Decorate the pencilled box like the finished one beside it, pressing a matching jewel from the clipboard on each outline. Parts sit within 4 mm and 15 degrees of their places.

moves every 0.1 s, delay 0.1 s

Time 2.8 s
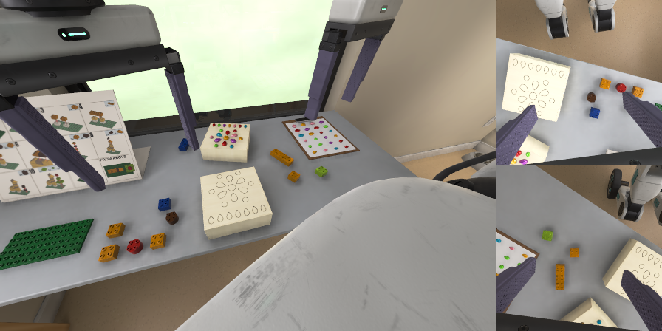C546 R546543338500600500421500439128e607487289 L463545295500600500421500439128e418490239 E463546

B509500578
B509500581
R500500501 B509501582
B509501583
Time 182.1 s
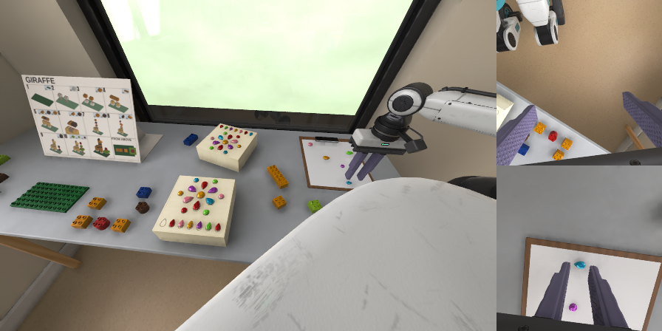C546 R590607340500600500400500510028e628531276 L402544239500600500421500439128e386508173 E463546

R499508500
R499517500
R500518500
R500513500
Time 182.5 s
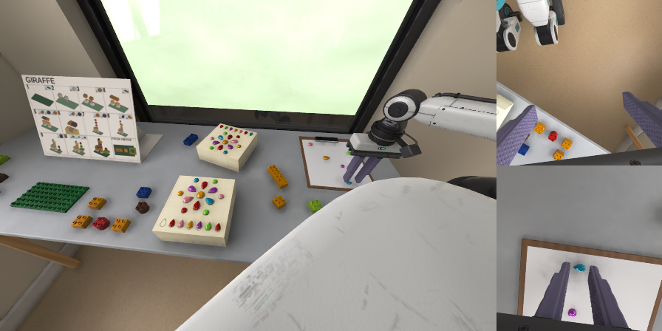C546 R589611340500600500400500510028e628531277 L402544239500600500421500439128e386508173 E463546

R500507500
R500503500
hold
hold
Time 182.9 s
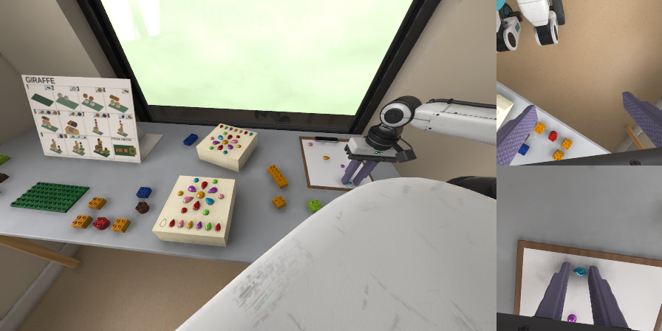C546 R590614341500600500400500510028e628530278 L402544239500600500421500439128e386508173 E463546

R500500500500500500472
hold
hold
hold
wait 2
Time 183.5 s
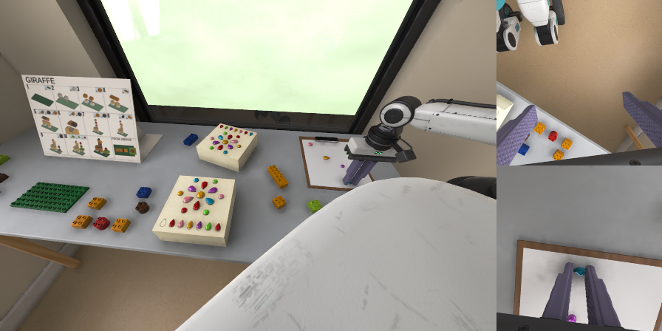C546 R590614341500600500400500510018e628530278 L402544239500600500421500439128e386508173 E463546

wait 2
R500492500
R497483499
R485473495500497500500
R471467491500493500500e498503507
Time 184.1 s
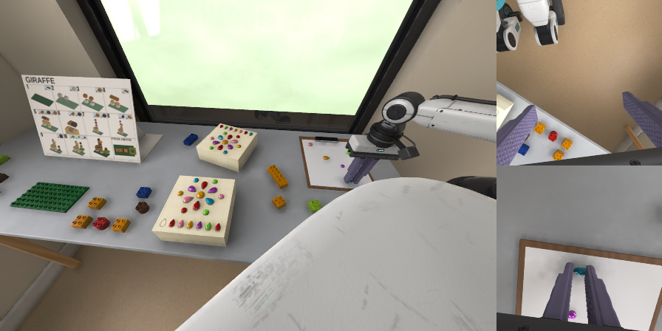C546 R589611340500600500400500510018e628530277 L402544239500600500421500439128e386508173 E463546

R456469487499487500500e496505518
R446474484499483500500e493506529
R441480482499481500500
R439485482500481501500
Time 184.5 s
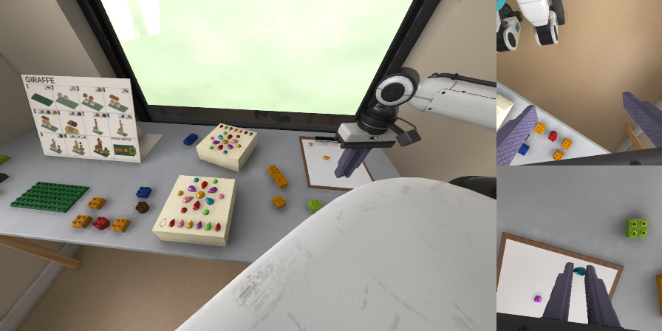C546 R572597335500600500400500492018e627532284 L402544239500600500421500439128e386508173 E463546

R439488481500480501500
R438489481499480501500
R438491481499480500500
R438493481499480500500
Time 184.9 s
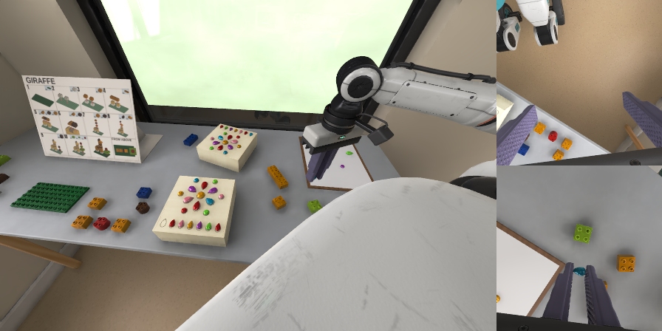C546 R545592327500600501407500463018e616533306 L402544239500600500421500439128e386508173 E463546

R437494481500480501500
R437494481500480501500
R437495481500480501500e429501540
R437497482499480501500e428498530
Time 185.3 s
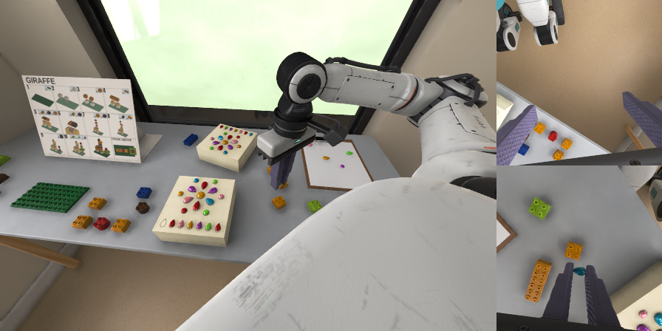C546 R518589318501600500422501437018e590536330 L402544239500600500421500439128e386508173 E463546

R437498482500480501500e428498522
R437498481500480501500e427499513
R437499481500480501500e429498504
R437501481500480501500e433499498
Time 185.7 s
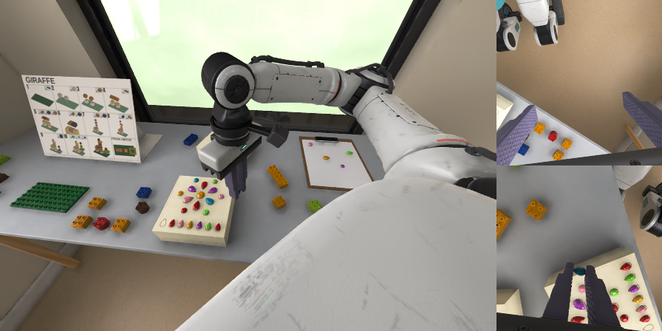C546 R491587310501600500445501417018e557535340 L402544239500600500421500439128e386508173 E463546

R437503482500480502500e435499491
R438505482500480501500e439500486
R442508484500482501500e447502483
R448510486500484502500e455503482
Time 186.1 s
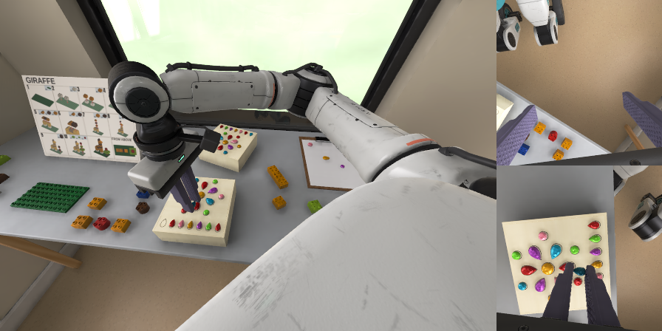C546 R464589301501600500472500404018e528535336 L402544239500600500421500439128e386508173 E463546

R464511491500488502500e472503487
R480511495500492501500
R492507500500496501500
R498503501
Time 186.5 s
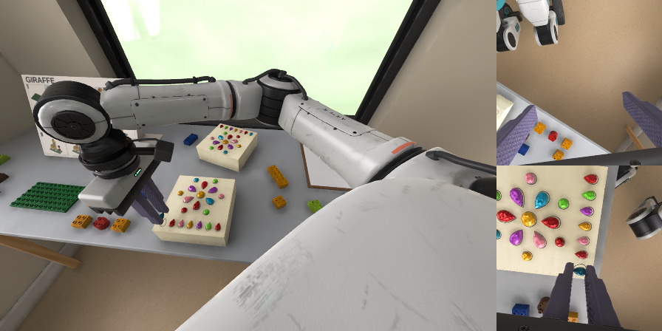C546 R448593296501600500490500400018e514535330 L402544239500600500421500439128e386508173 E463546

hold
hold
R500506500
R500513500
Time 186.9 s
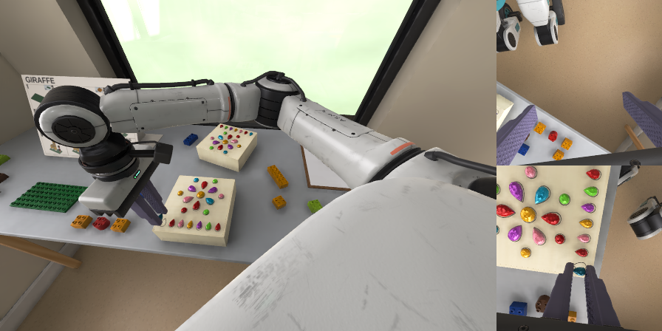C546 R447593296500600500491500400018e514536330 L402544239500600500421500439128e386508173 E463546

R500514500
R500511500
R500507500
R500505501
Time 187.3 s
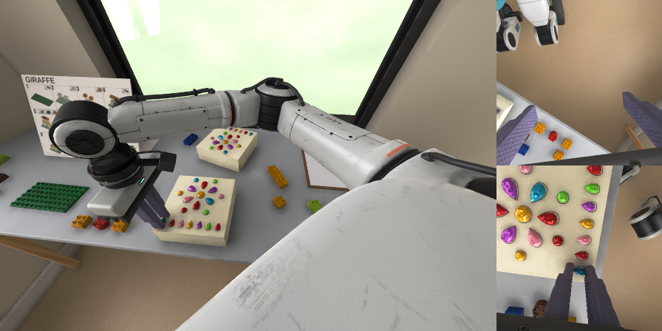C546 R447598296500600500491500400018e514539330 L402544239500600500421500439128e386508173 E463546

R500503501
hold
hold
R500502500500500500510
R500502500500500500507
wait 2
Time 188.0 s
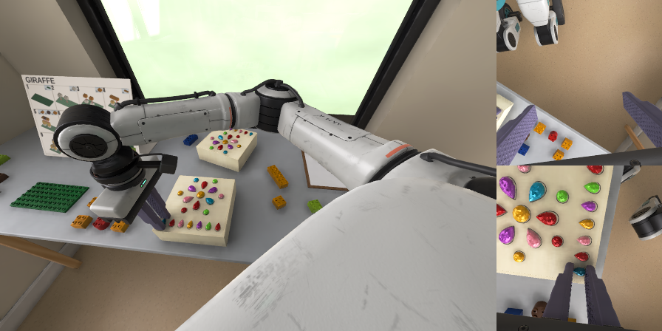C546 R447599296500600500491500400018e514539330 L402544239500600500421500439128e386508173 E463546

hold
hold
R500498500
R500492500
R502480501
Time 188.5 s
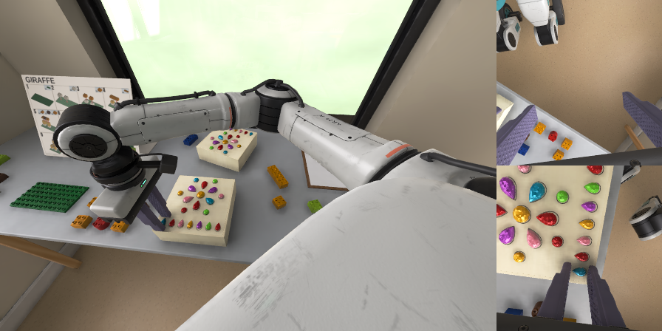C546 R447599296500600500491500400025e514539330 L402544239500600500421500439128e386508173 E463546

R506467503
R514458508500500500540e512475506
R524455513500500500540e523464509
R533456517500500500540e534459510
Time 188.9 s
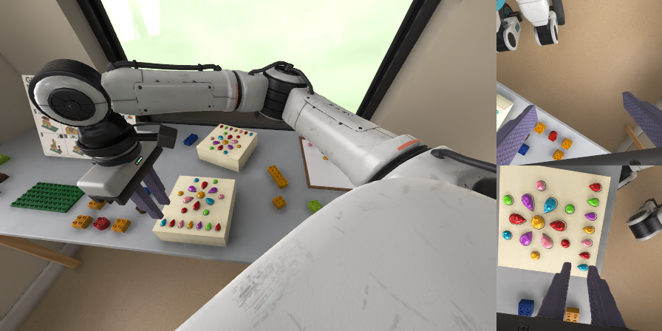C546 R452584299500600500491500400025e516533331 L402544239500600500421500439128e386508173 E463546

R539460520500500500540e542466510
R539465520500500499540e542472507
R537471519500500499540e539477504
R529479515500500499540e531486502
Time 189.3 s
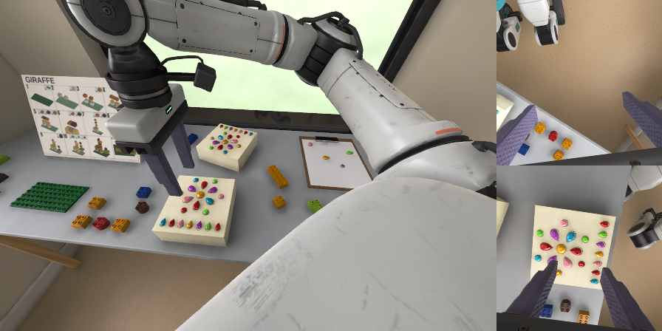C546 R467567307499600500491500400065e533517335 L402544239500600500421500439128e386507173 E463546

R520487510500500499540e520493501
R511494506500500499540
R504498502500500499540
R500500501500500500525
